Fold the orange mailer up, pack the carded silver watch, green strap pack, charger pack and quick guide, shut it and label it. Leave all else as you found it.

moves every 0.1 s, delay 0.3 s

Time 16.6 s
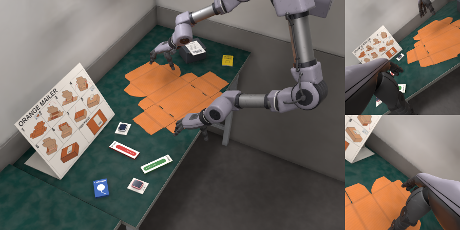C545 R489791628500600500412500548096t515488623i526605624m505606625r484606622l460602603e576691625 L521792516500600500588500452096t515512623i526395624m505394625r484394622l460398603e608705480

hold
Lm500502500
Lm500519499r501511501l500502501
Lm500544485r504542494l505524507
Lm500554462r505562467l511553495
Li500501500m500539457r503549448l512559467
Lm500516470r501520459l507536454
Lm500504488r500503481l501509467
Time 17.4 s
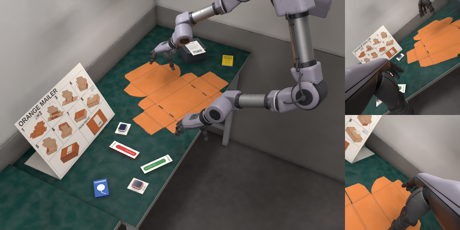C545 R489791628500600500412500548096t515488623i526605624m505606625r484606622l460602603e576691625 L521792516500600500588500452085t515512623i526395624m505430616r487425619l464415609e608705480

Li500499500m500501494r500501493l499498486
Lm500500496r500500495l500499494
Rt507504501i500503499m500501500
Rt537527501i501509496m500509499r500504499
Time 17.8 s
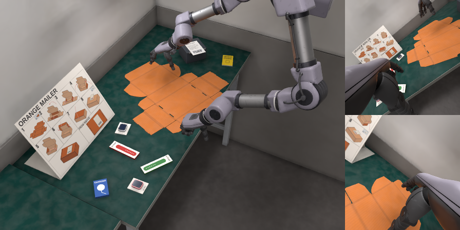C545 R489791628500600500412500548096t515488623i526605624m505606625r484606622l460602603e576691625 L521792516500600500588500452071t515512623i526396624m505456578r489460571l473463564e608705480

Rt557557487i503525486m500522495r499514495l499505497 Lr500500499
Rt549581466i504532477m500538483r497528485l498510493
Rt508586454i503529476m500534480r497530480l496516486
Rt484559465i502514486m500521484l496516484
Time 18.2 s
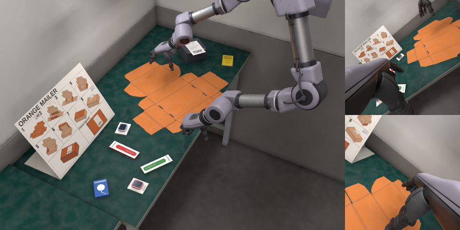C545 R489791628500600500412500548094t541503625i527611622m505613625r484609621l460602603e576691625 L521792516500600500588500452072t515512623i526395625m505456575r489460567l473462560e608705480

Ri501505494m500509491r499510490
Rt487510496i500501498r499505495l499505494
Rt493504498
Ri500501499r500501499
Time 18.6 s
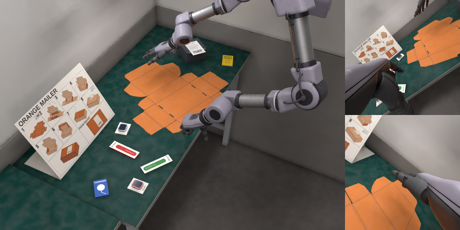C545 R489791628500600500412500548034t565597577i530642599m505651604r480641601l457619590e576691625 L521792516500600500588500452072t515512623i526395625m505456575r489460566l473462560e608705480

R498499501500500502500t500501499
R495499503500500505500t499501500
R492498506501499508500t499501500
R489495508501498512500t501500500
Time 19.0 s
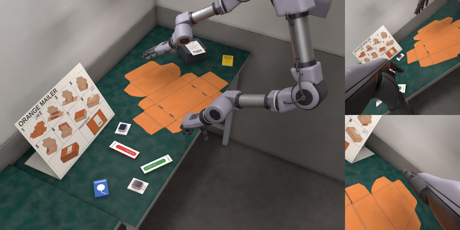C545 R489791628500600500412500548030t557603575i530643597m505654602r480645597l456619589e576692625 L521792516500600500588500452072t515512623i526395625m505456575r489460566l473462560e608705480

R487493509501498516500
R488491510501498518500
R487486511502496521500t499500500
R489482511502495523500t498501500
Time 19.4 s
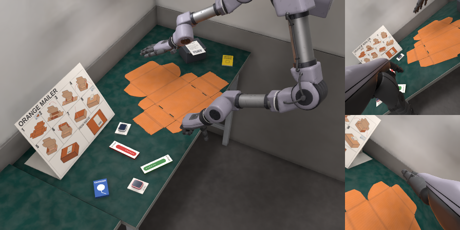C545 R484789631486599501412487546030t557603574i530643597m505654602r480645597l456619589e580696625 L521792516500600500588500452072t515512623i526395625m505456575r489460566l473462560e608705480

R494479508502493525500
R498474505503491526500t499500500
R504467502504488528500
R509458496507484529500t499500500
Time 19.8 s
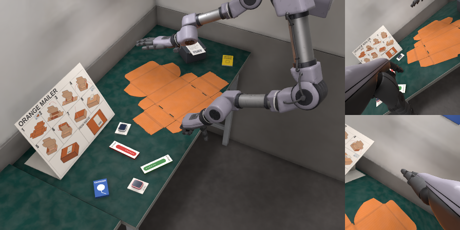C545 R478782635457590502418460540030t557603574i530643597m505654602r480645597l456619589e588702625 L521792516500600500588500452072t515512623i526395625m505456575r489460566l473462560e608705480

R513451487510479528500
R518449480512475525500
R526454475513473520500
R536462471515471515500
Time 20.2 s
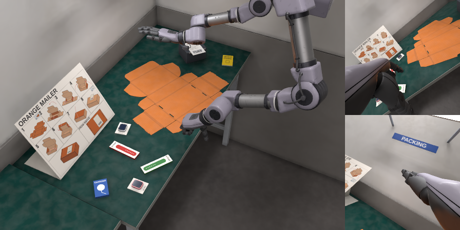C545 R479766634425566496435427520030t556604574i530643597m505654602r480645597l456619589e601711622 L521792516500600500588500452072t515512623i526395625m505456575r489460566l473462560e608705480

R545474470516470510500
R552484474517470504500
R558492478518471498500
R562500484518473492500
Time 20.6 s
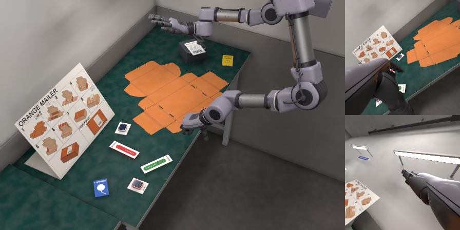C545 R491748622416548476456412480029t555604574i530643597m505654602r480645597l456620589e613716617 L521792516500600500588500452072t515512623i526395625m505456575r489460566l473462560e608705480

R563505492518477487500
R565507499518481483500
R565508505518484481500
R563507510517488480500
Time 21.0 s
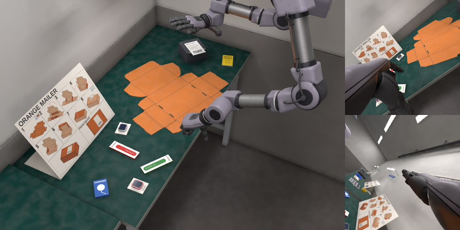C545 R516746613432561459467425443029t555604574i530643597m505654602r480645597l456620589e626718612 L521792516500600500588500452072t515512623i526395625m505456575r489460566l473462560e608705480

R561504514516491479500
R556501515514495480500
R549498515512497482500
R544496514511499483500
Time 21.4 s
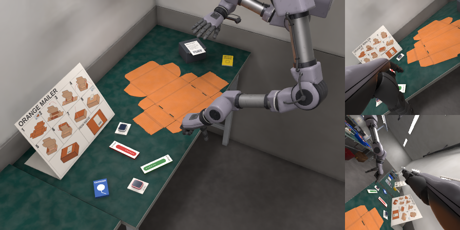C545 R544749616460585467465452420029t555604574i530643597m505654602r480645597l456620588e636719607 L521792516500600500588500452072t515512623i526395625m505456575r489460566l473462560e608705480

R537496512509500485500
R529496509507501489500
R521496507505501492500
R512498504503500495500
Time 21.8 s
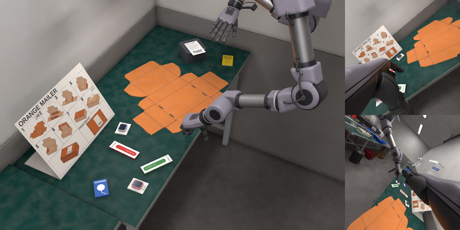C545 R565749622483597481458476412029t555604574i530643597m505654602r480645597l456620588e643718605 L521792516500600500588500452072t515512623i526395625m505456575r489460566l473462560e608705480

R505499502
R500499500500500499500
hold
Rl500502497
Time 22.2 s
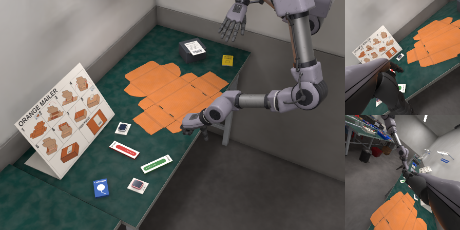C545 R574748625493599487456486411029t555604574i530643597m505654602r480645597l456620588e645718604 L521792516500600500588500452072t515512623i526395625m505456575r489460566l473462560e608705480

L499499502t500499500i500502500
R500501501 L488494516500501499500t500496501i499505501
L475488532499503499500t500492501i499507501
R499500502501500500500 L467484541499504499500t500490501i499509501
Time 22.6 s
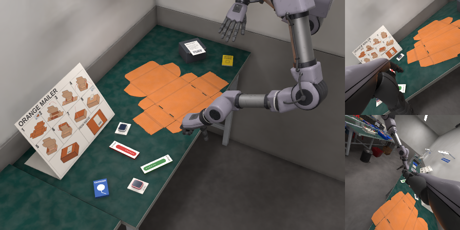C545 R574748625494599487455486412029t555604574i530643597m505654602r480645597l456620588e644718604 L521792516500600500588500452072t515512623i526395625m505456575r489460566l473462560e608705480

L468483541499503498500t500489500i499510500
L468483541499503498500t500490497i499510496
L467483543499504499500t500490491i499510491
L467483543499504499500t500490488i499509488
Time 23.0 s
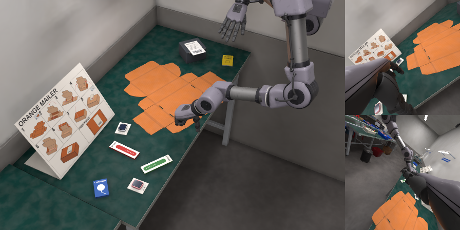C545 R573748625494599488455487411029t555604574i530643597m505654602r480645597l456620588e644718604 L511787529501600499586498449057t515502624i525405626m505456575r489460566l473462560e601713492

L467483542499503498500t500492489i500504493
L468483542499503498500i500504493
L467482542499503499500t500499500i500502499
L468483541499503499500t500495500i499507498m500500498r500500498l500500498
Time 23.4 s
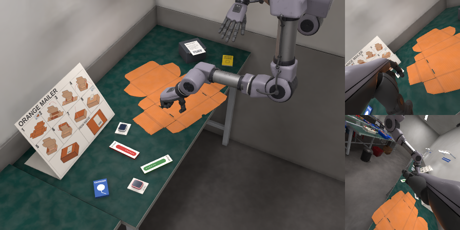C545 R573748625494599488455487411029t555604574i530643597m505654602r480645597l456620588e644718604 L498780547503600497583496444035t515488614i524420615m505456575r489460566l473462560e588719509

L467483542498504499500t500499498i500501498m500500499r500499500l500500499
R500500500 L468484542499504498500t500497499i500503499r500500499
L468484542499503498500t501492496i500507496m500500497r500500498l500500498
L468483541499503499500t500501498i500499499m500500501r500500501l500500501
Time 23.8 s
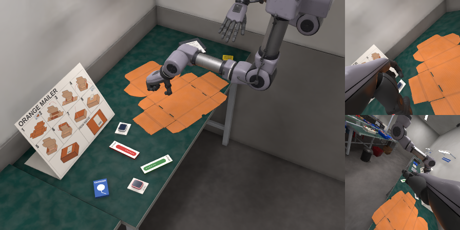C545 R574748625494599488455487411029t555604574i530643597m505654602r480645597l456620588e644718604 L484773565506600495580493441028t515483611i523425612m505456574r489460565l473462559e573719528

L467482542499503499500t500504499
L467483542499504499500r500500502
L469484540499503499500
L480489527499502500500
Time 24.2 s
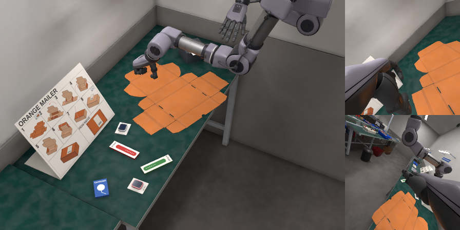C545 R574748625494599488455487411029t555604574i530643597m505654602r480645597l456620588e644718604 L471766583508599493577490437024t516480608i523427609m505456573r489460565l473462558e557712544

L493495510
hold
hold
hold
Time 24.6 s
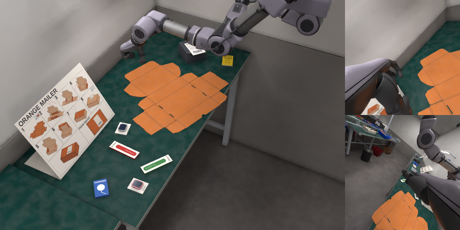C545 R573748625494599488455487411029t555604574i530643597m505654602r480645597l456620588e644718604 L460760597509599491574487434029t516484608i524424609m505456574r489460566l473462559e547704553

B507505491
B518513476
B531522460
B540528451
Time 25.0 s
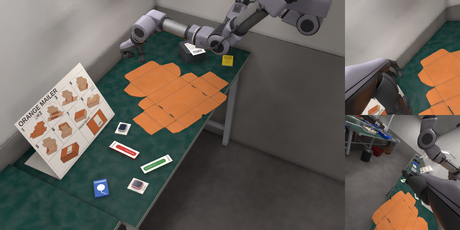C545 R574748625494599488455487412029t555604574i530643597m505654602r480645597l456620588e643718604 L460761597509599491574488434029t516484608i524424609m505456574r489460566l473462559e546704554

B542529448
B537525453
B527518465
L501501500 B512509484
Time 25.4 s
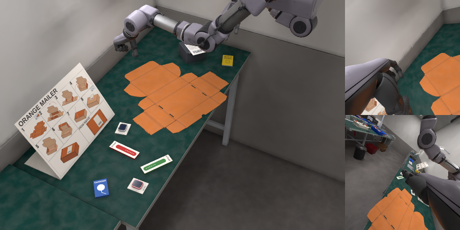C545 R564748629492599489445486417029t555604574i530643597m505654602r480645597l456620588e630718599 L448761614508599490566488426029t516484608i524424609m505456574r489460566l473462559e527704562

hold
hold
hold
hold
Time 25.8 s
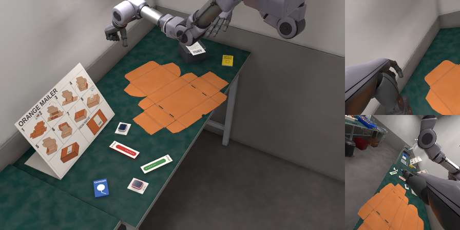C545 R558748632491599489438486422029t555604574i530643597m505654602r480645597l456620588e623718597 L441760627507599490559488420029t516484608i524424609m505456574r489460566l473462560e518704567

hold
hold
R500503500 L500502500
R500507500e500507500 L500507500e500507500
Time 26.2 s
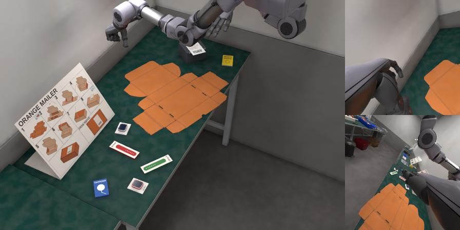C545 R559748632492599489439487422029t555604574i530643597m505654602r480645597l456621587e624718597 L442761627507599490560488421029t516484608i524424609m505456574r489460566l473462559e518704567

R500513500l500500499e500515500 L500514500e500515500
R500518500e499521500 L500519500e500521500
R500522500l500500499e500522500 L500522500e500522500
R500527500l500500499e501522500 L500527500e500522500
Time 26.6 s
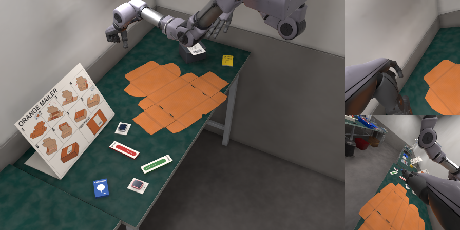C545 R559751632492599489439487422029t555604574i530643597m505654602r480645597l456620588e624721597 L442764627507599490560488421029t516484608i524424609m505456574r489460566l473462560e518707567

R500527500l499503496e502522500 L500527500e500521500
R500524500e501521500 L500524500e500521500
R500522500e500521500 L500521500e500521500
R500520500e500521500 L500519500e500521500
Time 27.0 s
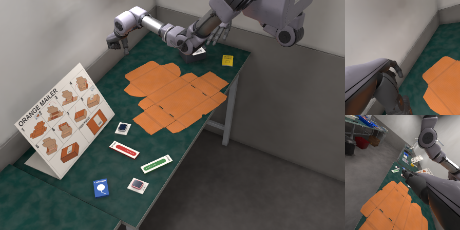C545 R559762632492599489439487422029t555604574i530643597m505654602r480645597l457618590e624730597 L442775627507599490560488421029t516484608i524424609m505456574r489460566l473462560e518716567

R500520500e500521500 L500520500e500521500
R500521500e500521500 L500522500e500521500
R500520500e500521500 L500520500e500521500
R500520500e500521500 L500520500e500521500
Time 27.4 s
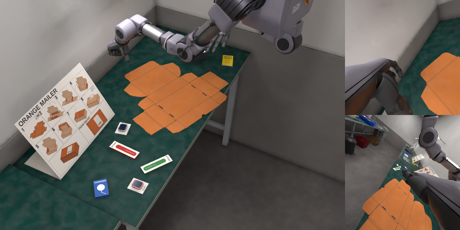C545 R559771632492599489439487422029t555604574i530643597m505654602r480645597l456619589e624739597 L442783627507599490560488421029t516484608i524424609m505456574r489460566l473462559e518725567

R500521500e500521500 L500521500e500521500
R500521500e500521500 L500521500e500521500
R500521500e500521500 L500521500e500521500
R500520500e500521500 L500520500e500521500
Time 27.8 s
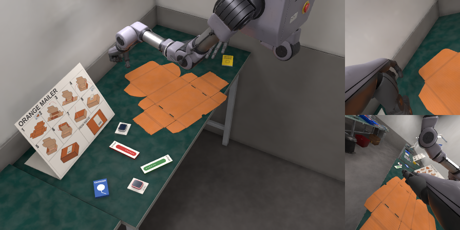C545 R559780632492599489439487422029t555604574i530643597m505654602r480645597l456619589e624748597 L442792627507599490560488421029t516484608i524424609m505456574r489460566l473462560e518734567

R500521500e500521500 L500521500e500522500
R500521500e500522500 L500521500e500522500
R500521500e500522500 L500521500e500522500
R500517500e499521500 L500517500e501522500
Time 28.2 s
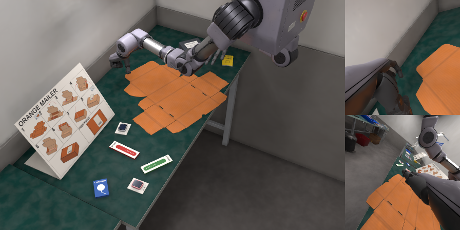C545 R559788632492599489439487422029t555604574i530643597m505654602r480645597l456620589e624757597 L442801627507599490560488421029t516484608i524424609m505456574r489460566l473462560e518743567

R500512500e498518500 L500512500e501518500
R500505500e499509500 L500506500e500509500
hold
hold
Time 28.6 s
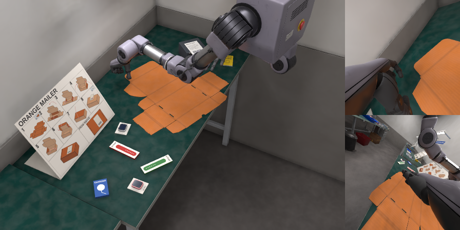C545 R559796632492599489439487422029t555604574i530643597m505654602r480645597l456620589e624766597 L442808627507599490560488421029t516484608i524424609m505456574r489460566l473462559e518752567

hold
hold
R500520501 L501516502
R500540503 L501532504
R501549503 L502539504
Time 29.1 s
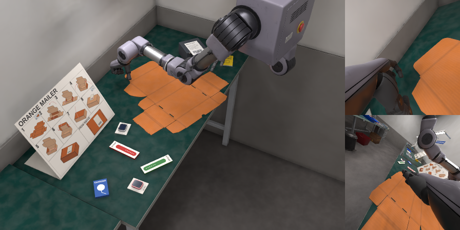C545 R559796632492599489439487422029t555604574i530643597m505654602r480645597l456620588e624766597 L442809627507599490559488421029t516484608i524424609m505456574r489460566l473462559e518752567

R501548503 L501535504501500500500
R500548503 L500522502
R501548502
R501544502
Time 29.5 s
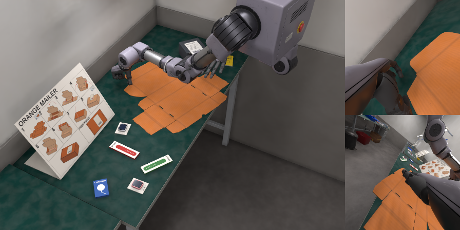C545 R559812633492599489439486422029t555604574i530643597m505654602r480645597l456620588e627767600 L442821628507599490559487421029t516484608i524424609m505456574r489460566l473462560e515750569

R500540501
R500531500
R500521500
R500517500m500498503
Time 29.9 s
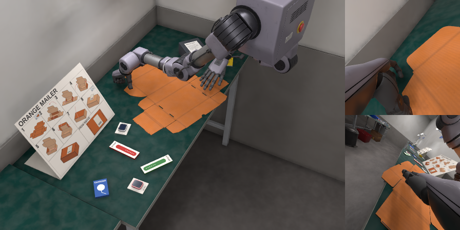C545 R559832634492599489439486422029t555604574i530643597m505654602r480645597l456620588e627767604 L442825629507599490559488420029t516484608i524424609m505456574r489460566l473462560e515749570

R501518499501500499500i500499502m500496504
R500515498m500495507
Rm500491511l500501498
Ri499494507m500490513
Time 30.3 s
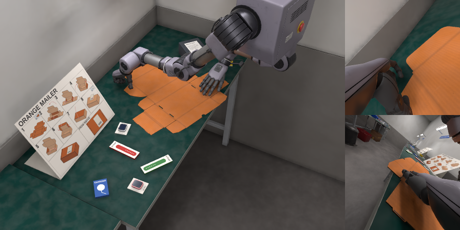C545 R559839634489598487440482422035t555604574i531647592m505660594r479649592l456621587e627767608 L443825629507599491559488420029t516484608i524424609m505456574r489460566l473462560e515749570

R501509497i499494508m500489514r501495507l500501498
Ri499493509r501494508l500501498
Rm500489514r501493509l500501497
Ri499492509m500490512r501492510l500501497 L499500498
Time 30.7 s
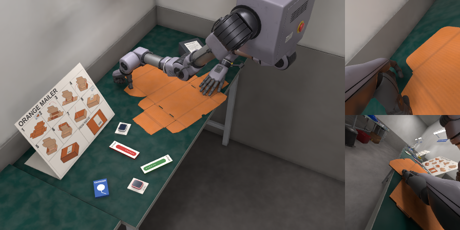C545 R558840634486598484440479422035t555604574i531648591m505660594r479649592l456621586e627768609 L442825629507599491559488420029t516484608i524424609m505456574r489460566l473462560e515749570

Ri499491510m500488514r501492510l500501497
Ri499490511m500487515r501492510l500501496 L499500498
Rm500487515r501491510l500502495
Ri499490510m500486515l500501498
Ri499490511m500485516l500500501
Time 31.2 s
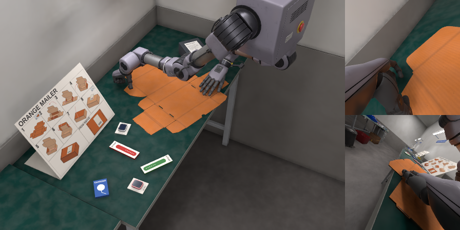C545 R558840634485598484440478423033t555604574i531647592m505658596r480648594l456621587e628768609 L442825629507599491559488420029t516484608i524424609m505456574r489460566l473462560e515749570

Ri499490511m500484516r501490510l500500502 L500501498
Ri499489511m500484516r501489511l500499502 L500503499
Ri499489511m500484516r501489511 L501505499
Ri499489512 L501505499
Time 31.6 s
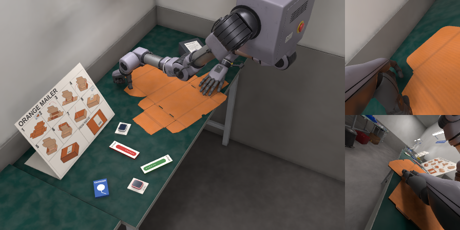C545 R558840634485597483441477423032t555604574i531645594m505657597r480647595l456623584e628768609 L442825629507599491559488420029t516484608i524424609m505456574r489460566l473462560e515749570

Ri499488512m500484516r501489511 L502506499
Ri499489511 L501505499
Ri498488512 L500504499
Ri498488512m500483517 L500504499
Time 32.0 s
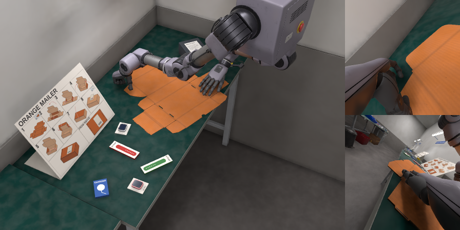C545 R558839634484597483441477423031t555604574i530644595m505656598r480645596l456622586e628768609 L442827628507599491559488420029t516484608i524424609m505456574r489460566l473462560e514749570

Ri498488513 L500504499
Rm500482517 L500504500
Rm500481518r501489511 L500504499
Ri498487512 L501503499
